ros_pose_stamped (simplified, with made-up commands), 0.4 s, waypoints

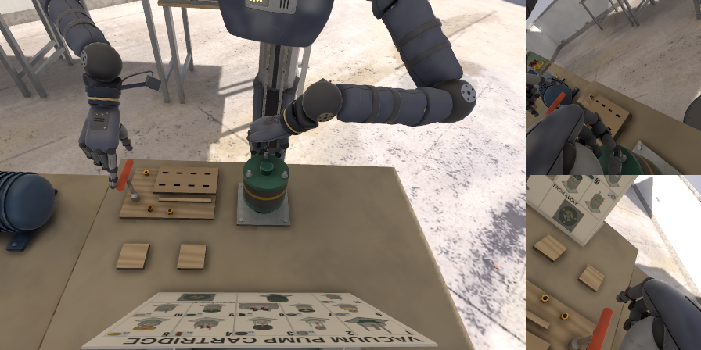R 489 -252 988, -2 -3 -100, 97 23 -3, 70, tips 15 -12 123, 15 104 124, 6 44 74, -10 40 66, -22 39 59. L 362 61 996, 0 -1 -100, 18 98 -1, 3, tips 17 -33 107, 18 -59 108, 7 -44 67, -10 -41 60, -22 -40 54. Base. Camera 865 143 1490, -65 -11 -75, -23 97 6
right_pose: {position: {x: 0.4893, y: -0.2516, z: 0.9879}, orientation: {x: -0.620, y: -0.784, z: 0.019, w: 0.000}}
right_gripper: {position: 0.0705}
right_thumb: {thumb_x: 0.0149, thumb_y: -0.0118, thumb_z: 0.1227}
right_index: {index_x: 0.0147, index_y: 0.1036, index_z: 0.1243}
right_middle: {middle_x: 0.0063, middle_y: 0.0438, middle_z: 0.0743}
right_ring: {ring_x: -0.0096, ring_y: 0.0402, ring_z: 0.0659}
right_little: {little_x: -0.0215, little_y: 0.0393, little_z: 0.0594}
left_pose: {position: {x: 0.3623, y: 0.0615, z: 0.9956}, orientation: {x: 0.089, y: 0.996, z: -0.003, w: 0.002}}
left_gripper: {position: 0.0031}
left_thumb: {thumb_x: 0.0174, thumb_y: -0.0331, thumb_z: 0.1066}
left_index: {index_x: 0.0182, index_y: -0.0585, index_z: 0.1085}
left_middle: {middle_x: 0.0066, middle_y: -0.0439, middle_z: 0.0671}
left_ring: {ring_x: -0.0104, ring_y: -0.0414, ring_z: 0.0597}
left_little: {little_x: -0.0217, little_y: -0.0401, little_z: 0.0543}
base: {forward: 0.0000, left: 0.0000, turn_left: 0.000}

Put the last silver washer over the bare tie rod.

right_gripper: {position: 0.0703}
right_thumb: {thumb_x: 0.0149, thumb_y: -0.0120, thumb_z: 0.1228}
right_index: {index_x: 0.0147, index_y: 0.1053, index_z: 0.1235}
right_middle: {middle_x: 0.0063, middle_y: 0.0438, middle_z: 0.0744}
right_ring: {ring_x: -0.0096, ring_y: 0.0402, ring_z: 0.0657}
right_little: {little_x: -0.0213, little_y: 0.0392, little_z: 0.0591}
left_pose: {position: {x: 0.3626, y: 0.0619, z: 0.9929}, orientation: {x: 0.089, y: 0.996, z: -0.003, w: 0.002}}
left_gripper: {position: 0.0000}
left_thumb: {thumb_x: 0.0172, thumb_y: -0.0349, thumb_z: 0.1051}
left_index: {index_x: 0.0182, index_y: -0.0554, index_z: 0.1070}
left_middle: {middle_x: 0.0065, middle_y: -0.0443, middle_z: 0.0665}
left_ring: {ring_x: -0.0106, ring_y: -0.0414, ring_z: 0.0593}
left_little: {little_x: -0.0214, little_y: -0.0400, little_z: 0.0544}
base: {forward: 0.0001, left: 0.0000, turn_left: 0.000}
